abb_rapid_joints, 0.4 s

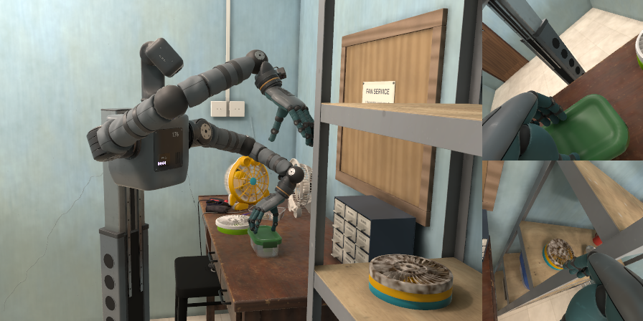R joints 115 4 -77 67 -106 96 -120, 514 41 1201, 0 0 -100, 100 0 0, 96, tips 15 -12 123, 21 106 124, 4 106 125, -13 107 122, -28 104 102. L joints 11 77 -30 97 106 -93 -123, 252 342 834, 0 0 -100, 68 73 0, 52, tips 16 -15 125, 21 -81 125, 4 -84 125, -12 -87 122, -28 -89 109. Torso joints 736. Camera 1054 -960 1328, -56 81 -16, 82 57 1
T_ROB_R: MoveAbsJ [114.8,4.5,-76.8,66.8,-106.1,96.1,-120.0], vmax, fine, tool0;
T_ROB_R: g_MoveTo 96.0;
T_ROB_R: Set_thumb [14.9,-12.0,123.1];
T_ROB_R: Set_index [21.1,105.6,124.2];
T_ROB_R: Set_middle [3.9,106.3,125.3];
T_ROB_R: Set_ring [-12.6,106.7,121.6];
T_ROB_R: Set_little [-28.2,104.3,102.2];
T_ROB_L: MoveAbsJ [11.1,77.0,-30.5,97.0,105.9,-92.6,-123.3], vmax, fine, tool0;
T_ROB_L: g_MoveTo 52.4;
T_ROB_L: Set_thumb [15.5,-14.9,124.9];
T_ROB_L: Set_index [20.9,-80.9,125.4];
T_ROB_L: Set_middle [4.1,-83.8,125.4];
T_ROB_L: Set_ring [-12.5,-87.3,121.5];
T_ROB_L: Set_little [-27.6,-88.8,108.9];
Set_torso [735.5];

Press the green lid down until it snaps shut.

T_ROB_R: MoveAbsJ [114.8,4.6,-76.8,66.9,-106.1,96.1,-120.0], vmax, fine, tool0;
T_ROB_L: MoveAbsJ [12.9,84.3,-26.6,102.6,113.6,-95.9,-119.5], vmax, fine, tool0;
T_ROB_L: g_MoveTo 89.0;
T_ROB_L: Set_thumb [15.4,5.9,124.2];
T_ROB_L: Set_index [20.9,-98.9,125.6];
T_ROB_L: Set_middle [4.0,-99.7,125.5];
T_ROB_L: Set_ring [-12.5,-98.8,121.5];
T_ROB_L: Set_little [-27.7,-97.7,106.0];
